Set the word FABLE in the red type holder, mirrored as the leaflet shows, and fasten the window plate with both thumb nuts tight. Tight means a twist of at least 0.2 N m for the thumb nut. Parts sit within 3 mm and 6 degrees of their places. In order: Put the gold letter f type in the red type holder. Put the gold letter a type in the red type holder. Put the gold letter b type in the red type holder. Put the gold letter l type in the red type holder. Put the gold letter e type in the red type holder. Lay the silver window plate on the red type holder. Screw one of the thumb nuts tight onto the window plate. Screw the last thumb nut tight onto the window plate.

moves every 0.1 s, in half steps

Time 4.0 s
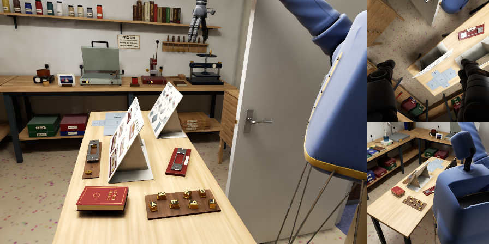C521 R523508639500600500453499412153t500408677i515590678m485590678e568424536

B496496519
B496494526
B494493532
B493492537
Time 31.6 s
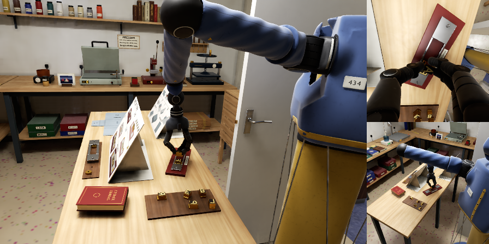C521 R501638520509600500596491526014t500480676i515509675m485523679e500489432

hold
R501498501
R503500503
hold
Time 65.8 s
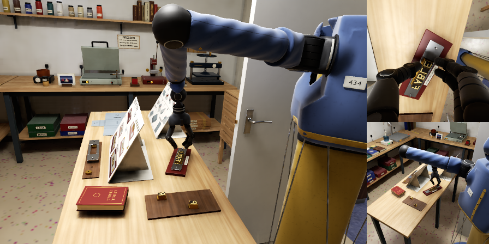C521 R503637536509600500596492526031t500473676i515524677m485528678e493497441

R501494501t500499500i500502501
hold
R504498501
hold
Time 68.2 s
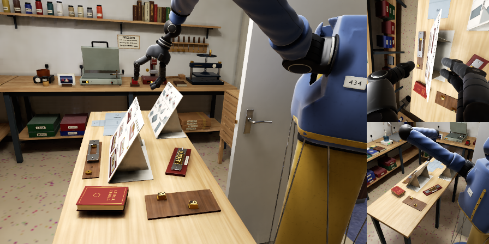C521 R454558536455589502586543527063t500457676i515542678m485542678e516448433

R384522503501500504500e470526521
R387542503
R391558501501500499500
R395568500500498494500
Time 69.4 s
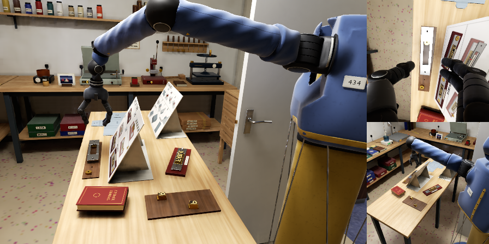C521 R396614537493600501596506528063t500457676i515542678m485542678e486486469

R466608500499500482500
R476600501499500487500
R487582501497500494500
R496560501
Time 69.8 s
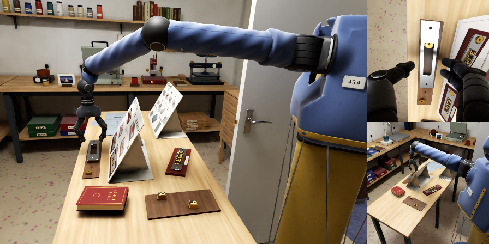C521 R391636537503600500596497528063t500457676i515542678m485542678e480503487

R501538501499500501500
R504520499
R506508500
R504502501
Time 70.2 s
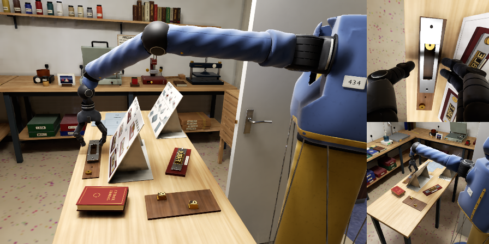C521 R391640537503600500596497528063t500457676i515542678m485542678e480507489

hold
hold
hold
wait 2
R506496497
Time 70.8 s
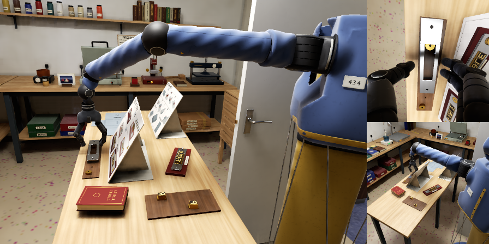C521 R390640537503600500596497528063t500457676i515542678m485542678e480507489

hold
hold
R506496500
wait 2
R507500499
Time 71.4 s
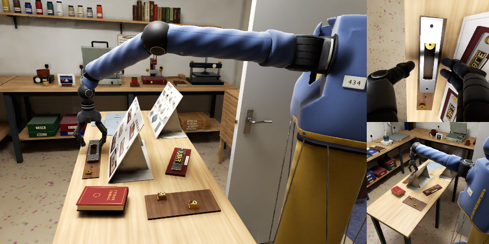C521 R391640537503600500596497528063t500457676i515542678m485542678e480507489

R510504496503500500500
R510510496
R508514494
R507520499
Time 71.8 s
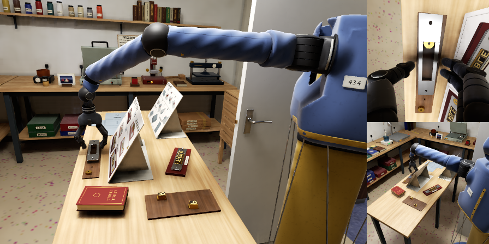C521 R392644536503600501596497528063t500457676i515542678m485542678e480508486

R506524500
R504520501
R504510501
R506502500
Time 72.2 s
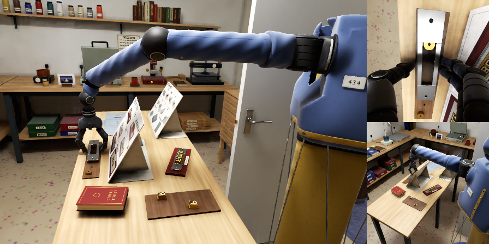C521 R392648536503600501596497528063t500457676i515542678m485542678e480511487

hold
hold
hold
R504498501t500503500i500497500m500496500
Rt500505500i500495500m500495500
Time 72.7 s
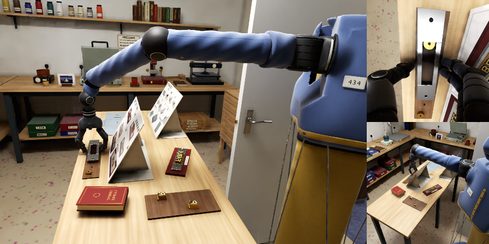C521 R392648536503600501596497528063t500457676i515542678m485542678e480512487

Rm500495500
Rt500505500i500495500m500494500
Rt500505500i500495500m500494500
Rt500505500i500495500m500494500
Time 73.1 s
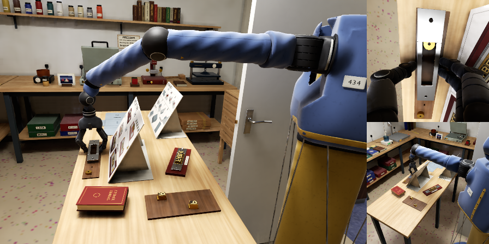C521 R392648536503600501596497528052t500462676i515536678m485536679e480512487

Rt500499500i500499500m500499499
Rt500508498i500494499m500493498
Rt500518495i500487497m500486496
Rt500526492i500481495m500480495
R506494500
R506484500i500481494m500479494
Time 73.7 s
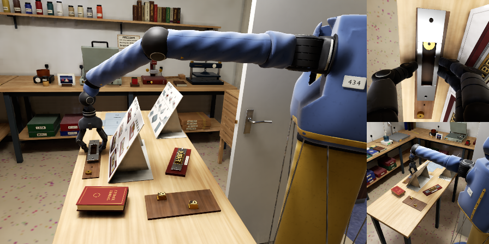C521 R392648536503600501596497528046t500465676i515534678m485534678e480512487

R503468500
R506434500500502503500
R507398499500502506500
R513376499501504510500
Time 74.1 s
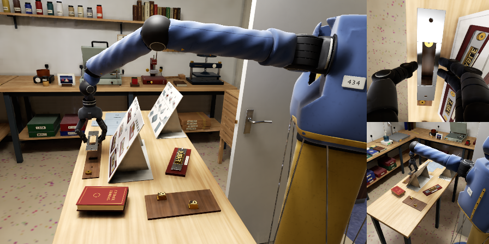C521 R392631536499600501596501527046t500465676i515534678m485534678e481502482

R516368501503504517500
R524368504503506523500
R531370508503506528500
R542372511503506531500
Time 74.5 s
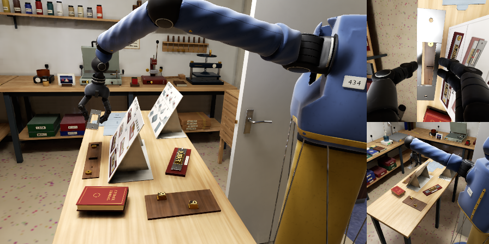C521 R397603537479598503595520522046t500465676i515534678m485534678e488483463

R555376513504508533500
R572386516503508531500
R586396516501508530500
R600412516500508523500
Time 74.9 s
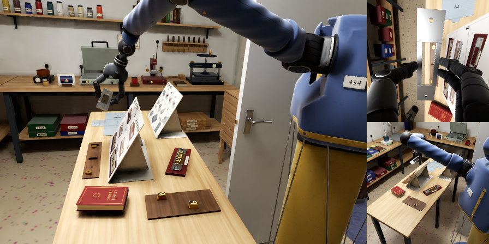C521 R413579540456590507589542517046t500465676i515534678m485534678e500467445

R612428513499508516500
R622450508497508508500
R629470504497508503500
R632490499494508500500
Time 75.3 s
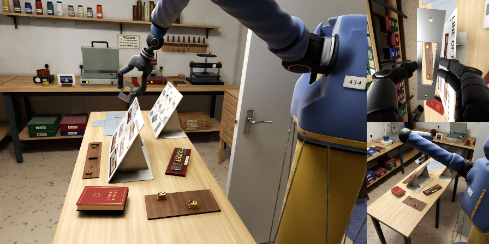C521 R440570541450586508587549511046t500465676i515534678m485534678e509457437

R632508493493508499500
R629526487494508494500e511492492
R623540482494508492500e506500492
R617554476493510484500e499512493
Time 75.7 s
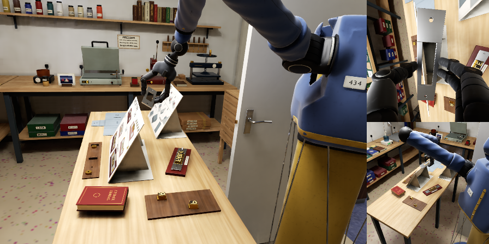C521 R464575538452587507588548504046t500465676i515534678m485534678e512453434

R609564473492510477500
R600576470492508472500
R591586469492508469500
R579596469492508466500
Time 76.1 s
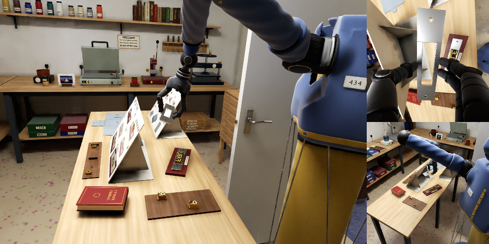C521 R486592532469595505595532495046t500465676i515534678m485534678e510459432

R569604470493508465500
R557610475494508466500
R547612479496506470500e467580507
R534610483496504476500e466574514
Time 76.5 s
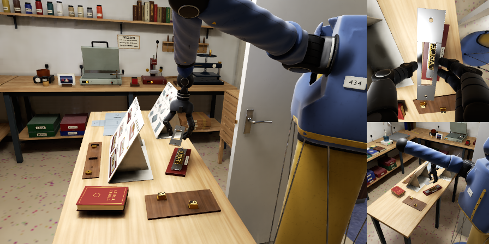C521 R499618525493600502599508489046t500465676i515534678m485534678e504476431

R525602489496506482500
R517582492497504489500
R510562496500502494500
R506538500
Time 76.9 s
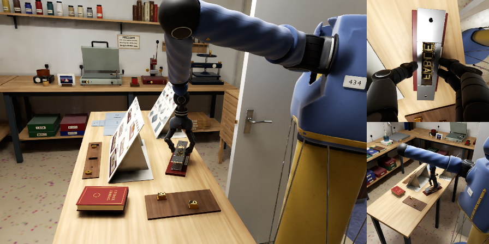C521 R503639523503600500599497486046t500465676i515534678m485534678e499489434

R504518501
R503504500
R501498501
hold
R503498500
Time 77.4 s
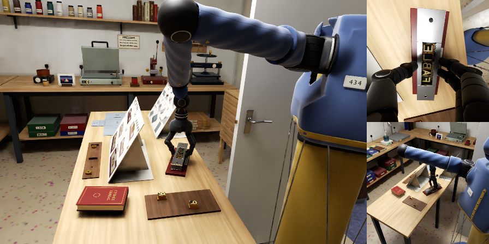C521 R503641523503600500599497486046t500465676i515534678m485534678e498492435

hold
hold
hold
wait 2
R501496504
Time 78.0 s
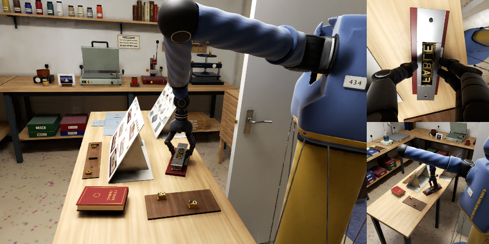C521 R503642523503600500599497486046t500465676i515534678m485534678e498492435

hold
hold
hold
R503496500
R500500500
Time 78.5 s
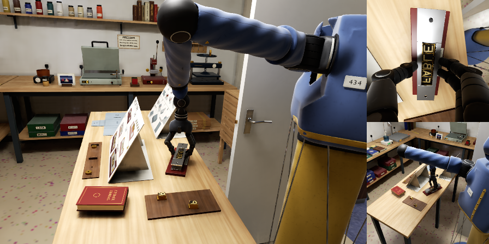C521 R503642523503600500599497486046t500465676i515534678m485534678e498492435

R499504499
R500504500
R501504501
R503504503
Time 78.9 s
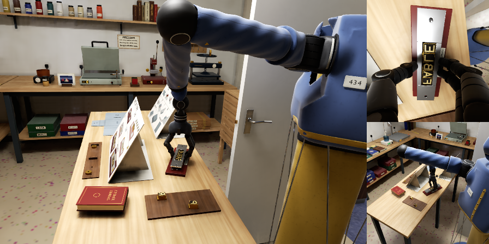C521 R502644523503600500599497486046t500465676i515534678m485534678e497494435

R503504503
R501506501
R503508503
R503508503
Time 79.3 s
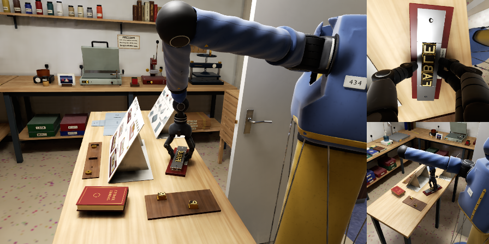C521 R502646523503600500599497486046t500465676i515534678m485533678e497495435

R501504501
R503494500
hold
R501496501
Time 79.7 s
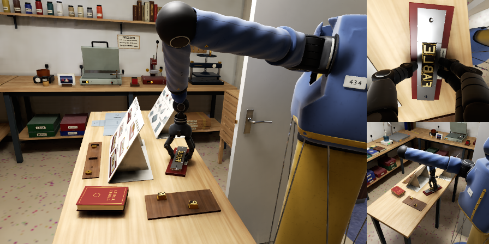C521 R502647523502600500599498486046t500465676i515534678m485534678e497496435

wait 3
Ri500482495m500481495
Rt500511497i500491498m500491498
Rt500499500i500500501m500500501
R501492501t500498500i500501500m500501500
R503490500t500497500i500502500m500502500
